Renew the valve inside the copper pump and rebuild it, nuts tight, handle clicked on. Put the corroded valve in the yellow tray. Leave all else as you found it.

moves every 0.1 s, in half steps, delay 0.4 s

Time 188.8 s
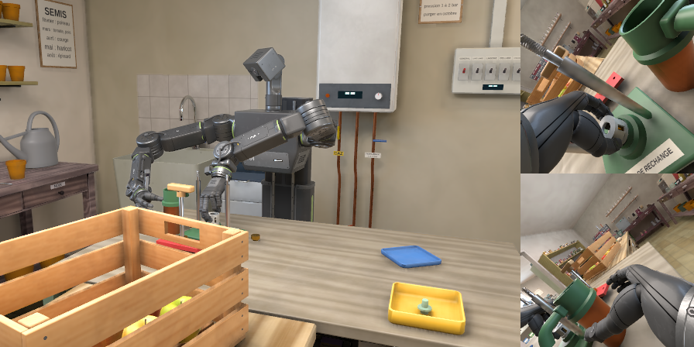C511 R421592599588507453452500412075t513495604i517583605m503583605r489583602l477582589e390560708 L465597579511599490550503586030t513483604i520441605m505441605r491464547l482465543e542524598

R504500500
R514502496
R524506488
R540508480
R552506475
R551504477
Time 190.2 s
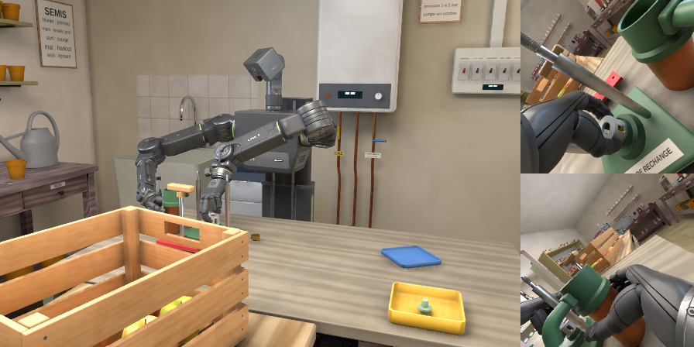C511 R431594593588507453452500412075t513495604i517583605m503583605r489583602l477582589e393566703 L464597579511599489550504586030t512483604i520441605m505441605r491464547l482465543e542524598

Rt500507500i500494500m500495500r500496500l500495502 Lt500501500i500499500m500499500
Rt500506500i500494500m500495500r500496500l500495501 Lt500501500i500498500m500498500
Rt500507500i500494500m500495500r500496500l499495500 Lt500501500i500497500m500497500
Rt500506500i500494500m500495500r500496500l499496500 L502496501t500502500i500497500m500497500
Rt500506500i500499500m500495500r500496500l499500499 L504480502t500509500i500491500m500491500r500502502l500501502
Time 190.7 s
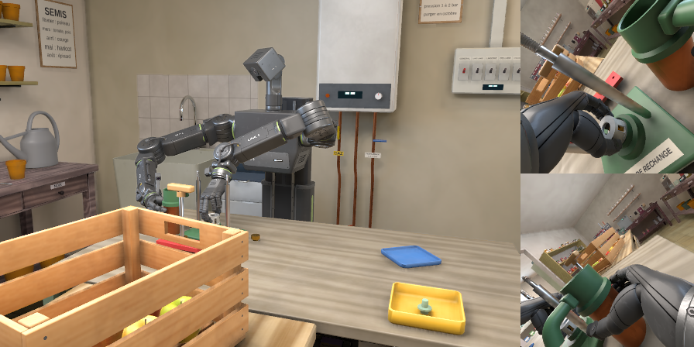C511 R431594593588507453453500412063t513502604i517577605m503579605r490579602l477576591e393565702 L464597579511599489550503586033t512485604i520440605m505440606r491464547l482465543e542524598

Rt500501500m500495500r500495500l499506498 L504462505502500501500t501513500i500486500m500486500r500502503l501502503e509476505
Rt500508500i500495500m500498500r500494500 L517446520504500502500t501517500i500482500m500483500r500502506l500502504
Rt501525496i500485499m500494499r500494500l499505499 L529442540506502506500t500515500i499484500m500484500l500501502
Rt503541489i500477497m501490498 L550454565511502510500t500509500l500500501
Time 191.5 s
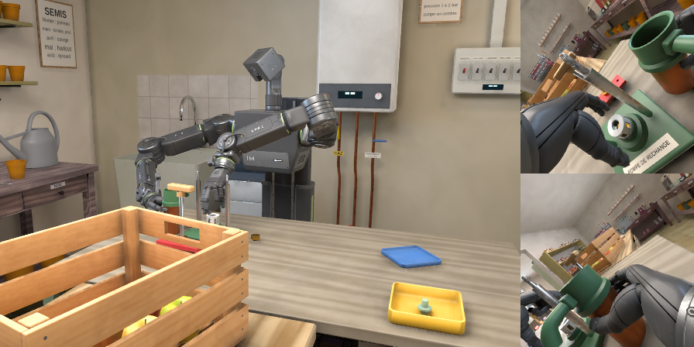C511 R431594593588507453453500412052t513508604i518572605m503572605r490571602l477573592e393565702 L467588583509599492551503586076t512505605i520417606m505418606r492466553l482467547e545519599

R504456500 L607462491514500516500l501500501
R503418499 L587466485511500513500l500500501e620510525
R502390501 L566474487507500508500l500500502
R503368504t511545483i500475495 L537484495
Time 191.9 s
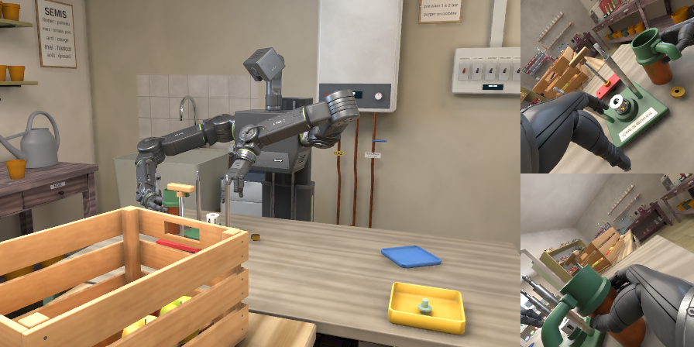C511 R431594593588508453453500412050t512509604i517572605m503572605r489572602l477573592e392565703 L484583593498600500551501586079t513507604i520415606m505415606r492466555l482467548e569516599

R502362505 L517492498502500501500
R501360503
R502362501
R506364501
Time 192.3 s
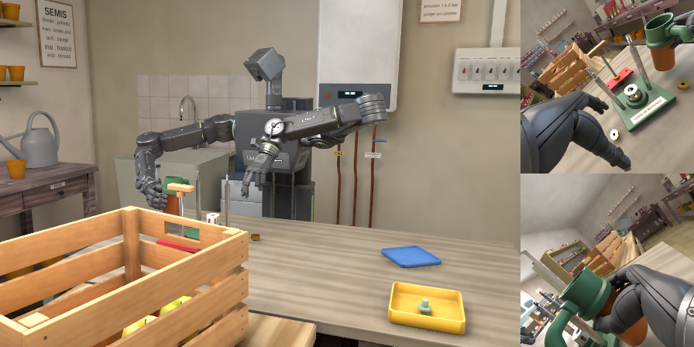C511 R431578593588508453453500412050t508509604i517571605m503572605r489573602l477573592e390557705 L496578590491600505551500586079t513507604i520415606m505415606r492466555l482467550e586518603

R514366499
R538378488t510545483i500474495m500486497
R565396476
R594428464
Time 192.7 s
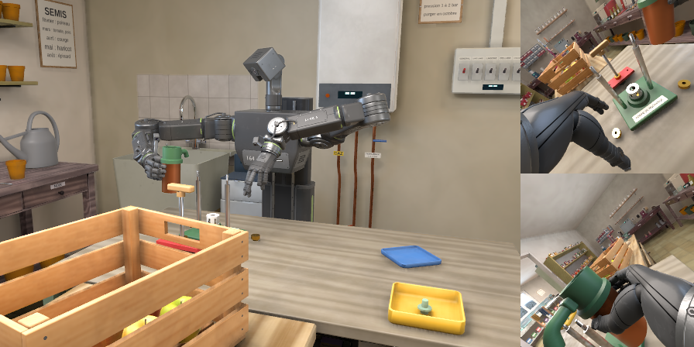C511 R431555593588508453453500412050t510509604i517571605m503572605r489572602l477573592e389542706 L496578590491599505551500586079t513507604i520415606m505415606r492466555l482467550e587518603

R612458455 L504500502
R620482453
R617500453499498497500
R591536464
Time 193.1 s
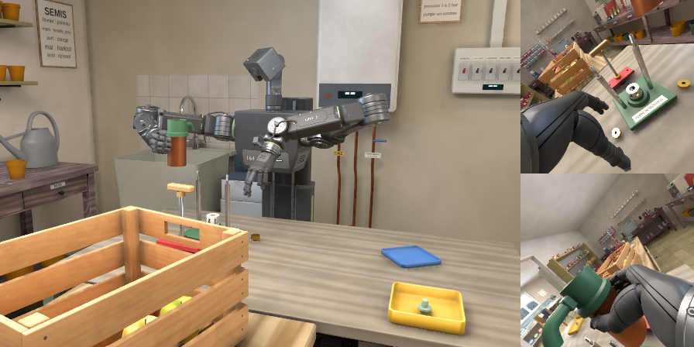C511 R438538590588508453453500412050t513509605i517571605m503572605r489572602l477573592e390532704 L496578590491599505551500586079t513507604i520415606m505415606r492466555l482467550e587518603

R562574476
R530608491
R512622499
R503626504
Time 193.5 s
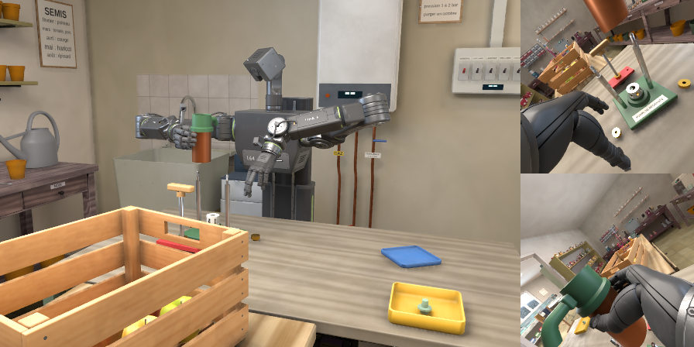C511 R458536581588508454454500411050t513509605i517571605m503572605r489571602l477573592e393539689 L497578590491599505551500586079t513507604i520415606m505415606r492466555l482467550e587518603

R503618504
R503596504
R503570504
R500538504
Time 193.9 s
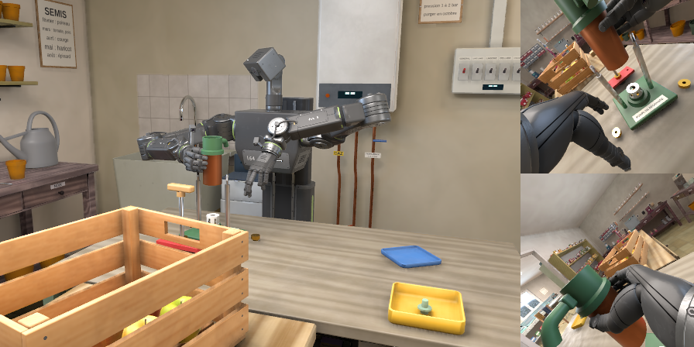C511 R464554579589507454454500411050t514509605i517571605m503572605r489571602l477573592e397558683 L497578590491599505551500586079t513507604i520415606m505415606r492466555l482467550e587518603

hold
hold
hold
hold
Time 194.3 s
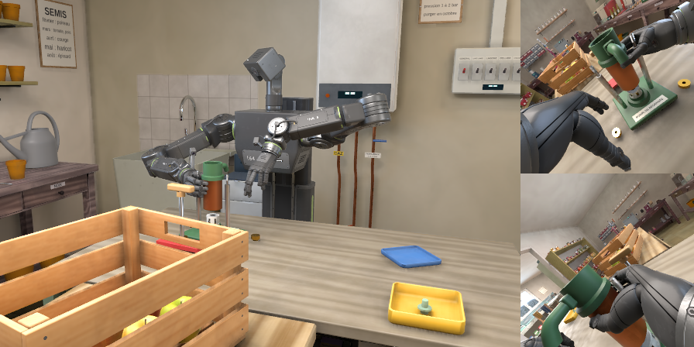C511 R464571579589507454454500411050t513509605i517571605m502572605r489571602l477573592e401572686 L497578590491599505551500586079t513507604i520415606m505415606r492466555l482467550e587518603

hold
L500498504
R500494504
Rt506545483m501487498r501493500
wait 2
R502504505496500498500
R502514505495500497500
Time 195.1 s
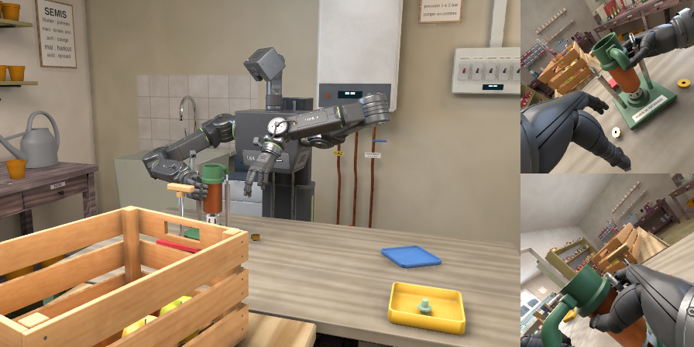C511 R464572579589507454454500411050t513509605i517571605m502572605r489571602l477573592e401574686 L497578590491599505551500586079t513507604i520415606m505415606r492466555l482467550e587518603

R502526505495500497500
R500530504
R500532504
R500530504
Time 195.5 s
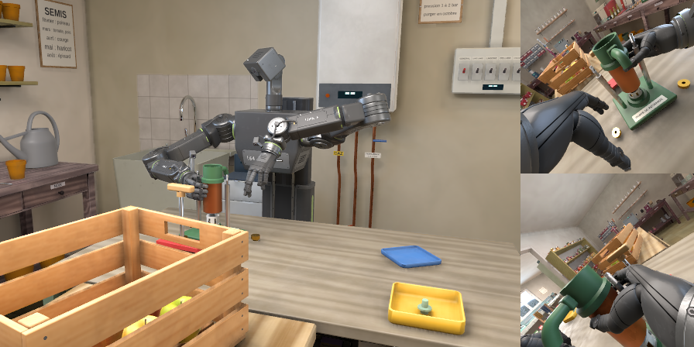C511 R464574579589506454454499411050t512509605i517571605m503572605r489571602l477573592e402576687 L497578590491599505551500586079t513507604i520415606m505415606r492466555l482467550e587518603

R503528504
R503526504
R503524504
R501518503
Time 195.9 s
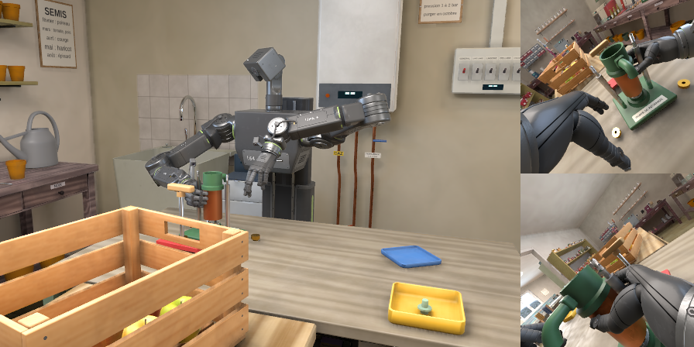C511 R463579580589505454454498411050t512509605i517571605m503572605r489571602l477573592e404580688 L497578590491599505551500586079t513507604i520415606m505415606r492466555l482467550e587518603

R501512503
hold
hold
hold
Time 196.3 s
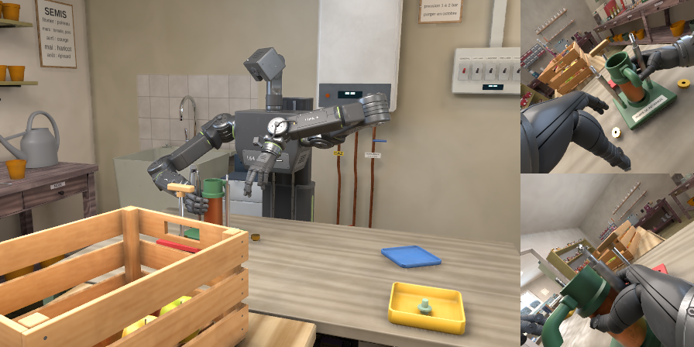C511 R464585580589505454454498411050t512509605i517571605m503572605r489571602l477573592e406584689 L497578590491599505551500586079t513507604i520415606m505415606r492466555l482467550e587518603

R501500503t502525496i500486499m500493500r500497500
Rt499500500i499500500m500499500r499500500
Rt500499500i500501500m500501500r500501500l500501500
Rt500499500i500502500m500502500r500502500l500502499
Rt500499500i500502500m500502500r500502500l500503499
R497498505t500498500i500502500m500503500r500503500l500503499
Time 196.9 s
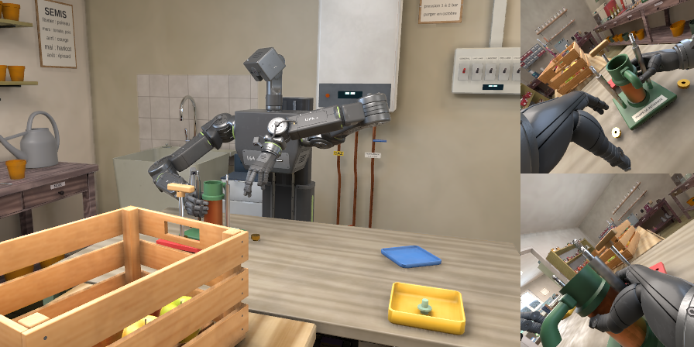C511 R464585580589505454454498411051t514509605i517572605m503572605r489571602l477573592e406585689 L497578590491599505551500586079t513507604i520415606m505415606r492466555l482467550e587518603

R482498513t500492499i500507500m500508500r500508500l499509497 L499498502
R461496522t500488499i500511500m500513500r500511500l499513494
R430494538t499486499m501513500r500512500
R410490550500502500500t499489499i500508499
R406488559505506507500r500506500l499504498
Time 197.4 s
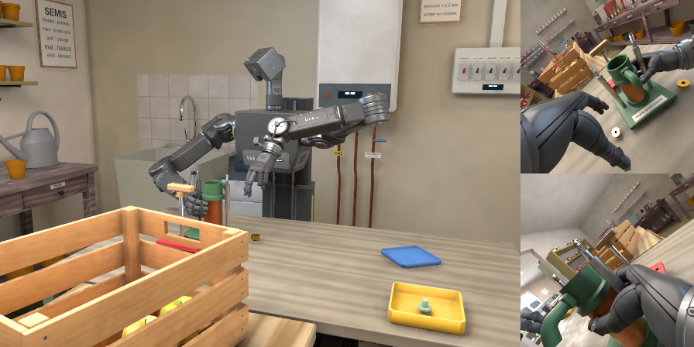C511 R464585580589504454454498411057t514506605i517575605m503575605r489574602l478574592e406585689 L497578590491599505551500586079t513507604i520415606m505415606r492466555l482467550e587518603

R417486563513512518500
R440488554520516526500e452416556
R460488547524520531500e461412540 L501500498
R475488539524522531500e469412524 L497502485501498503500
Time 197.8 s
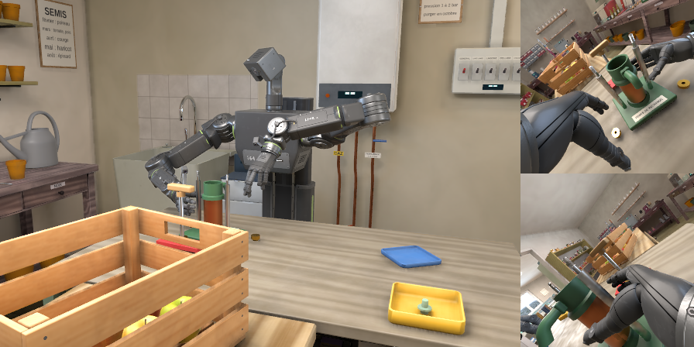C511 R454585585588505454454498411081t513491604i517586605m503589606r489587602l477585587e401580696 L496578590491599505551500586079t513507604i520415606m505415606r492466555l482467550e587518603

R481490535526522532500e477422517 L488508467503498506500
R481492531525520534500e484430509 L478512439506498510500
R482496525527518535500 L469518418507500513500
R482498513527514535500 L464522402508500515500
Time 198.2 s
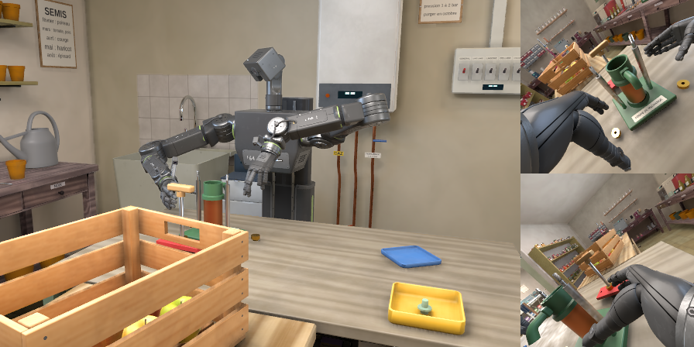C511 R441583594583521447446500416081t512489603i517589604m504590606r489590602l476587586e393567707 L496578590491599505551500586079t513507604i520415606m505415606r492466555l482467550e587518603

R480502494528510537500 L459526394507498517500
R479512459526500536500 L458530392509498518500e455532478
R475522423526490536500 L455534393509498518500e444534477
R471532396525482534500 L451538395509498518500e440542477
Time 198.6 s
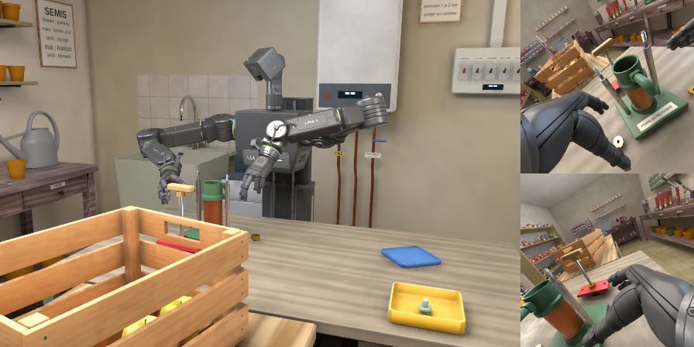C511 R437583600569544442435501424081t512489603i517589604m504590606r489590602l476588586e389555709 L493580581487599509550499586079t513507604i520415606m505415606r492466555l482467550e585520601

R470534385525480534500 L449540396506498519500e431550477
R470534380525478534500 L447544400506498519500
R473534380523478533500 L447546404506496519500
R485536383520480531500 L441550424507496517500
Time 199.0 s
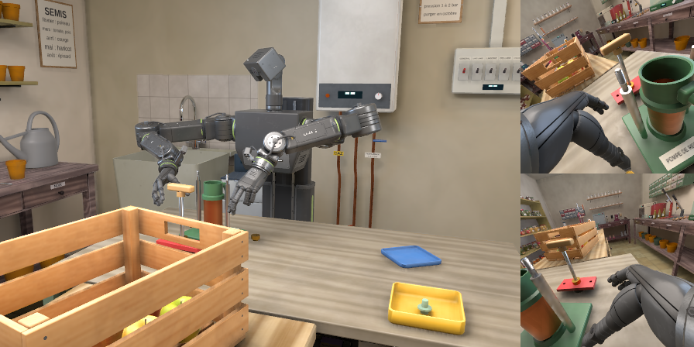C511 R433586594556566450434499425081t512489603i517589604m504590606r489590602l476588586e390548701 L485585563478596514550499587079t513507604i520415606m505415606r492466555l482467550e578526598

R500542394516484526500 L438554447506498514500
R519542422511490517500 L443548479
R530538452e557524440 L456538502
R527524478e535516464 L474520511
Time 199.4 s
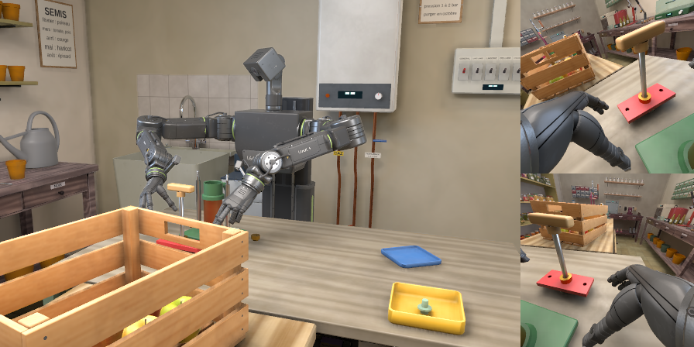C511 R426594572545584471446500416081t512489603i517589604m504590606r489590602l476588586e401540673 L474593543467592520549499587079t513507604i520415606m505415606r492466555l482467550e562539594

R514510494497500501500e516504486
Re507506490
R501500503
hold
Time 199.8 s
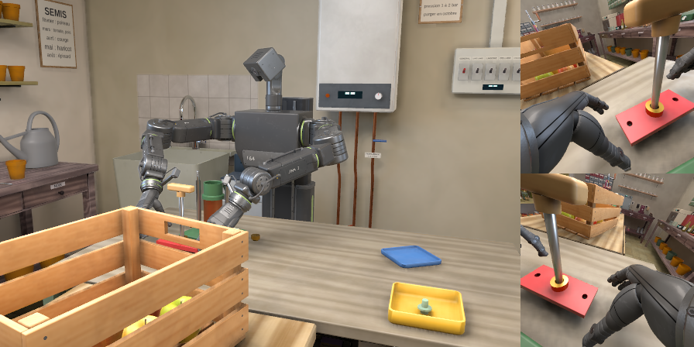C511 R428600559539590480452501412081t512489603i517589604m504590606r489590602l476588586e410543662 L466601539462590522549499587079t513507604i520415606m505415606r492466555l482467550e553545594

hold
hold
Li499499500m500505499
Lt500502499i497498499m499525494
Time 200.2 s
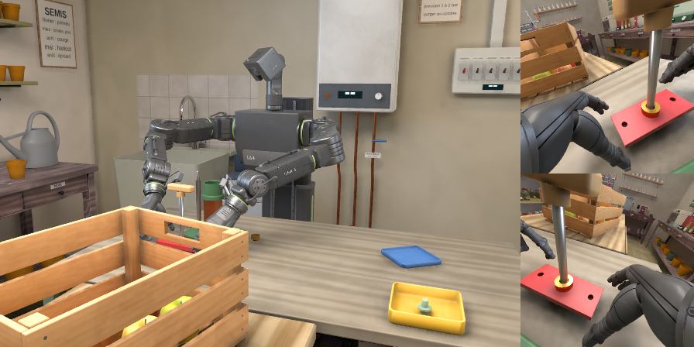C511 R430602558538590479452500412081t512489603i517589604m504590606r489590602l476588586e412544661 L464602539462590521549500587079t513507604i520415606m505415606r492466555l482467550e552546594

Lt500503499i495497499m499543476
Lt500504499i494497499m500541464
Lm501524467
Lm501508479
hold
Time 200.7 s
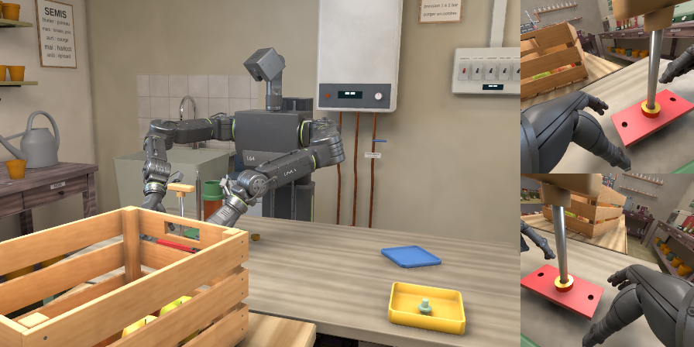C511 R430602558538590479452500412081t512489603i517589604m504590606r489590602l476588586e412544661 L464602539462590521549500587072t513507604i518414605m505430603r492466555l482467550e552546594

Lm500500495
hold
Rm500494500r500499500
Ri498500500m500474496r500483501l501494503
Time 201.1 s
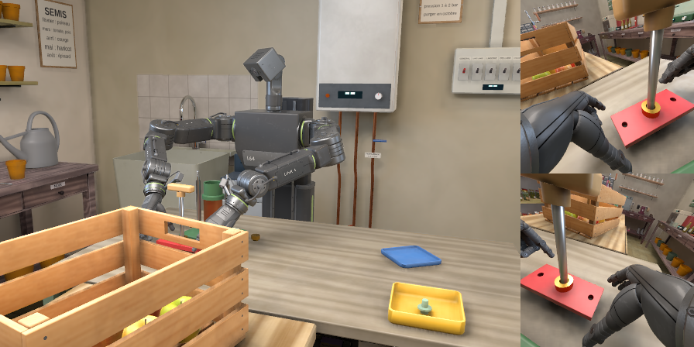C511 R430602558538590479452500412081t512489603i517589604m504590606r489590602l476588586e412544661 L464602539462590521549500587061t512511603i513411604m505463567r492466555l482467550e552546594

Ri496500499m500454479r501456489l503470505
Rt500501500m501455465r502446464l506449489
Rm503473463r502463455l505453465
Ri499502499r502485466l504474462
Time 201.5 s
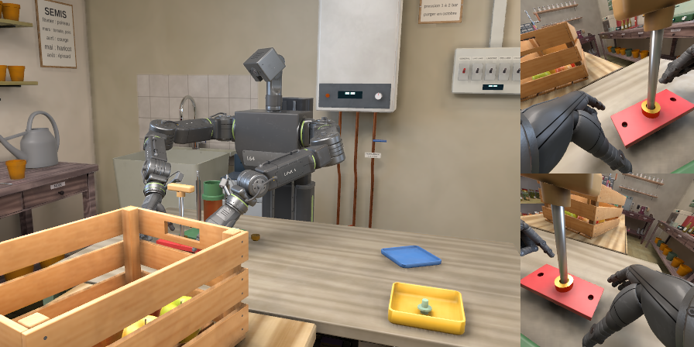C511 R430602558538590479452500412081t512489603i517589604m504581605r489586603l476587587e412544661 L464602539462590521549500587061t512511603i513411604m505463562r492466555l482467550e552546594

Rm500498490l500496475
Rm500499496r500500498l500501490
Rm500500498r500501497
hold
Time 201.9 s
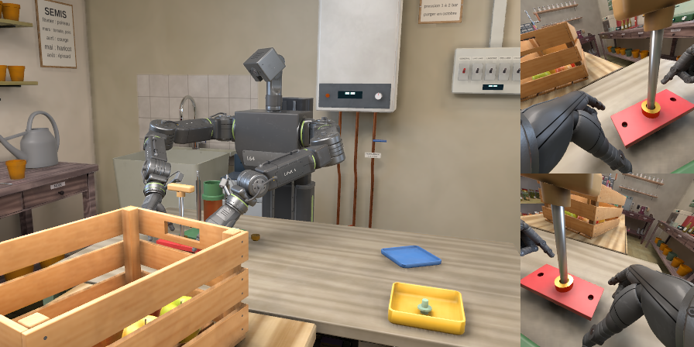C511 R430602558538590479452500412059t512490603i513586605m505537569r491534565l482533568e412544661 L464602539462590521549500587061t512511603i513411604m505463562r492466555l482467550e552546594

Rr500500498
Rr500500499
hold
hold
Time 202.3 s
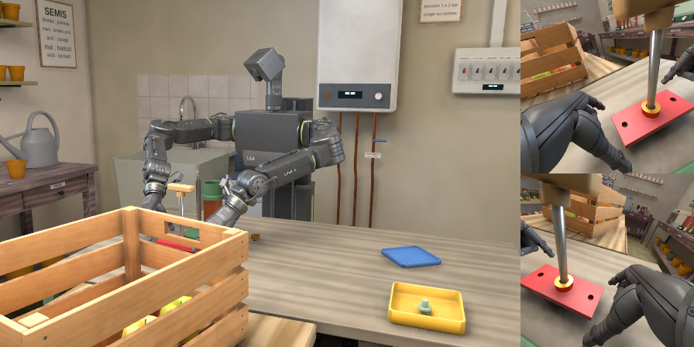C511 R430602558538590479452500412059t512490603i513586605m505537563r492534557l482533551e412544661 L464602539462590521549500587061t512511603i513411604m505463562r492466555l482467550e552546594

hold
R509506496500498500500t500507501i499498500 L491504509500498500500t500498501i500507502
R520512488t500510501i499495500 L481512515500496500500t500495502i500510502
R525518482500496500500i500496500 L473516517500496500500
R526518484t500507500i500499499 L475516516500496500500t500495501i500505500e469500504
R518512491t500507501i500502499 L485510512t500495500i500504500e476498503
Rt500507500i500503498 Lt500496500i500504500e486500501
Rt500506500i500508498 L499500506t500496500i500504500
